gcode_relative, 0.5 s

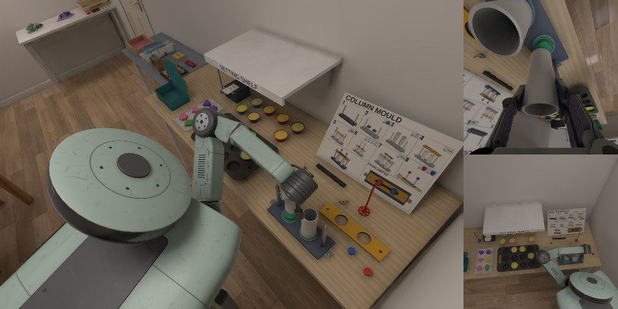R 505 -152 990, 42 28 -86, -56 83 0, 50. Base. Camera 51 -365 1764, 49 48 -73, 54 -82 -18

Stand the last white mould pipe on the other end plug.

G91 G1 X-5.4 Y2.2 Z-22.7 A0.0 B-0.1 C-0.3 S40.4
